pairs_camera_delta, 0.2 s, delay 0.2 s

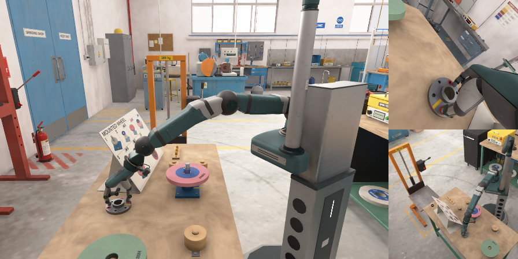R -289 273 932, -1 95 32, -95 9 -29, 34, tips 12 12 124, 15 80 125, 6 44 74. Base. Camera 572, 0 -95 -31

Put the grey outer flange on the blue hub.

position x=+0 y=+2 z=+1 rotation rx=-0.6 ry=+1.2 rz=+0.0 grip=-24 thumb thumb_x=+4 thumb_y=+11 thumb_z=-1 index index_x=+1 index_y=-10 index_z=-1 middle middle_x=+0 middle_y=+0 middle_z=-3 | base forward=+0 left=+0 turn_left=+0.0
